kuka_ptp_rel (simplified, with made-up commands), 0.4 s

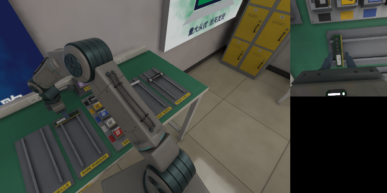R joints -19 45 20 86 -18 53 120, 557 305 49, 0 -1 -100, -97 -24 0, 41. Torso joints 521. Base. Camera -7 116 674, 59 -29 -76, -44 -90 0

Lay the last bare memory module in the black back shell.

PTP_REL {A1 -0.35, A2 0.20, A3 -0.10, A4 -0.06, A5 -0.04, A6 -0.15, A7 0.29}
